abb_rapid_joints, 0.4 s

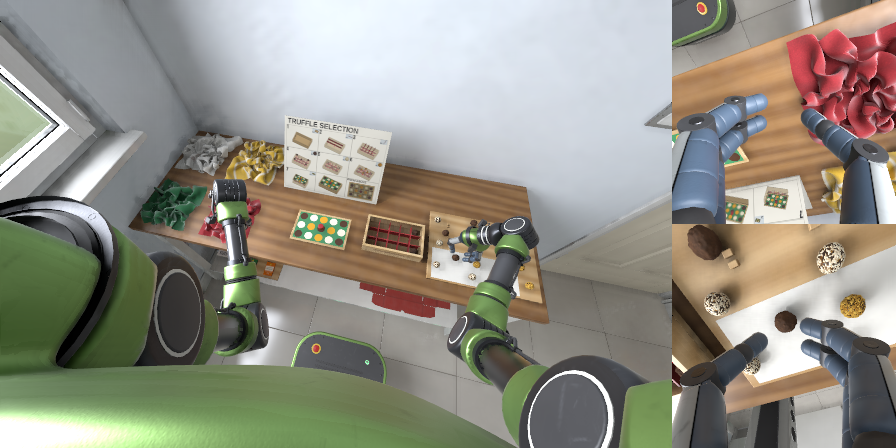R joints 22 16 77 40 -96 87, 548 -338 865, 0 0 -100, -29 -96 0, 31, tips 0 -24 145, 12 23 146, -12 23 147. L joints 26 1 109 -26 -78 -140, 452 450 943, 0 0 -100, 39 92 0, 32, tips 0 25 145, 12 -24 146, -12 -24 147. Torso joints 720. Base. Camera 98 15 1709, 48 12 -87, 23 -97 0
T_ROB_R: MoveAbsJ [22.5,15.9,76.7,39.9,-95.6,87.0], vmax, fine, tool0;
T_ROB_R: g_MoveTo 30.6;
T_ROB_R: Set_thumb [0.0,-24.3,145.5];
T_ROB_R: Set_index [11.5,23.3,146.3];
T_ROB_R: Set_middle [-11.5,23.5,146.7];
T_ROB_L: MoveAbsJ [25.6,1.0,108.5,-25.7,-78.5,-140.2], vmax, fine, tool0;
T_ROB_L: g_MoveTo 31.5;
T_ROB_L: Set_thumb [0.0,25.0,145.3];
T_ROB_L: Set_index [11.5,-23.6,146.2];
T_ROB_L: Set_middle [-11.5,-23.7,146.6];
Set_torso [720.5];
Set_base [0.0,0.0,0.0];

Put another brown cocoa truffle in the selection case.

T_ROB_R: MoveAbsJ [22.6,16.4,74.5,39.8,-94.4,85.9], vmax, fine, tool0;
T_ROB_R: g_MoveTo 30.7;
T_ROB_R: Set_thumb [0.0,-25.0,145.4];
T_ROB_R: Set_index [11.5,23.4,146.3];
T_ROB_R: Set_middle [-11.5,24.1,146.5];
T_ROB_L: g_MoveTo 31.9;
T_ROB_L: Set_thumb [0.0,25.2,145.3];
T_ROB_L: Set_index [11.5,-23.0,146.2];
T_ROB_L: Set_middle [-11.5,-24.1,146.7];
Set_base [-0.1,0.1,0.0];
